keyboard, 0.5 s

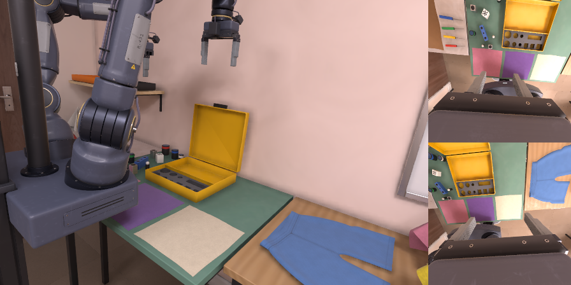R 11 -36 877, 0 100 0, 80 0 -60, 110. L -304 27 1075, -1 100 0, 80 0 -60, 60. Base. Camera 502, 2 27 96, 100 -8 0

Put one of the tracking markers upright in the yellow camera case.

L> d1 f94 w36
